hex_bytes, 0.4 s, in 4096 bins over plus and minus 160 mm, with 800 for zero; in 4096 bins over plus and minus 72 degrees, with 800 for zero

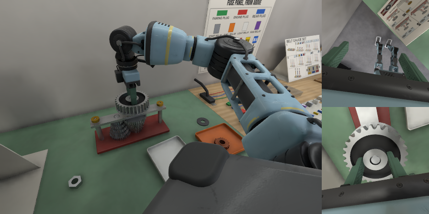R -111 307 490, 0 100 1, 40 1 -92, 50. L -414 94 -107, 0 100 0, 59 0 81, 110. Base. Head -54 36. Camera 492, 0 58 81, 100 0 0

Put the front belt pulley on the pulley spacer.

80080487E800800800A39800800800800800800000800800800800800
